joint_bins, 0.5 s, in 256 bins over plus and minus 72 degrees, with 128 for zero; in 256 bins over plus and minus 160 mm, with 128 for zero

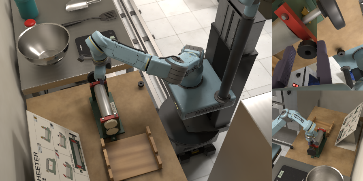R joints -54 56 -102 82 9 131 117, 554 94 152, 0 0 -100, -35 -94 0, 37. Torso joints 349. Camera 659 1011 1197, -17 -59 -79, -95 30 -2

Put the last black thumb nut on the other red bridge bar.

120 117 133 133 123 116 107 129 128
